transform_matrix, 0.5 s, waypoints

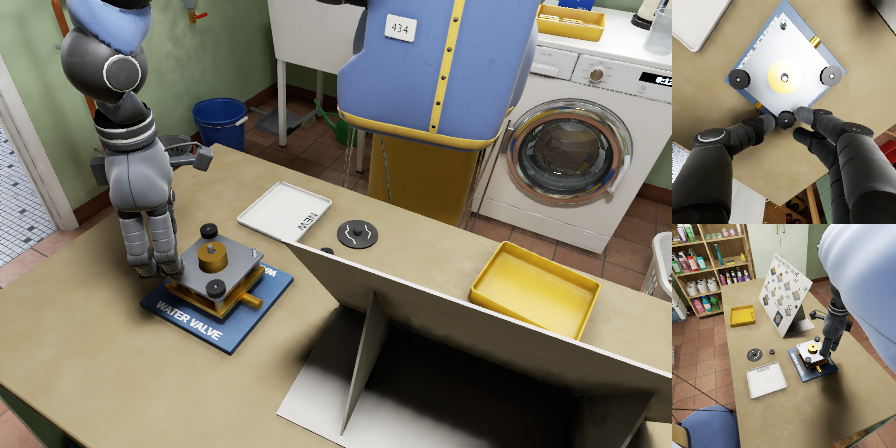R 756 -206 105, -1 0 -100, 85 53 0, 25, tips 0 -24 176, 15 23 178, -15 23 178. Camera 1090 161 552, -71 -25 -66, -36 93 3
matrix: -0.528 0.849 -0.007 0.756 0.849 0.528 0.003 -0.206 0.006 -0.005 -1.000 0.105; gripper: 0.025; thumb: 0.000 -0.024 0.176; index: 0.015 0.023 0.178; middle: -0.015 0.023 0.178

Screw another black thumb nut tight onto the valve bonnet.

matrix: -0.999 0.052 -0.011 0.759 0.052 0.999 -0.002 -0.207 0.011 -0.003 -1.000 0.106; gripper: 0.026; thumb: 0.000 -0.025 0.176; index: 0.015 0.024 0.178; middle: -0.015 0.024 0.178
